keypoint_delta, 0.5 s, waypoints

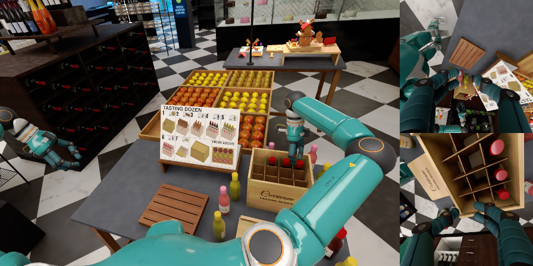R 309 613 569, 6 96 -27, 59 18 79, 26, tips 0 -22 145, 12 21 146, -12 21 147. L -502 475 514, 49 87 7, -12 -1 99, 26, tips 0 22 146, 12 -21 147, -12 -21 147. Base. Camera 902, -7 61 79, 99 11 0

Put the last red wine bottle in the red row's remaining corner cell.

R531485464425499547449502495i500500500m500500500 L500500500500500504501500495t500500500i500500500m500500500 B500500500
